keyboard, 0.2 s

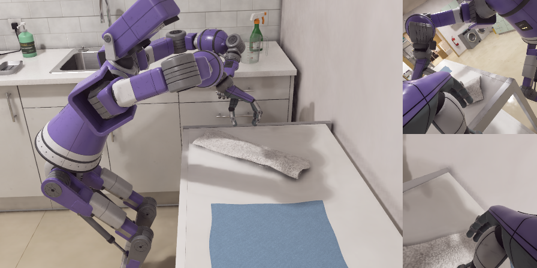R 131 607 1296, 4 97 -23, 100 -4 1, 51, tips 15 14 124, 21 80 125, 4 80 125, -13 81 122. L 71 604 1567, -5 98 -18, 32 19 93, 52, tips 15 -14 124, 21 -80 125, 4 -81 125, -12 -80 122. Camera 712, -1 45 89, 100 3 0

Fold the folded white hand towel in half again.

R> d35 r1 s20 k2 q11 L> a7 f2 s23 i1 e4 l1
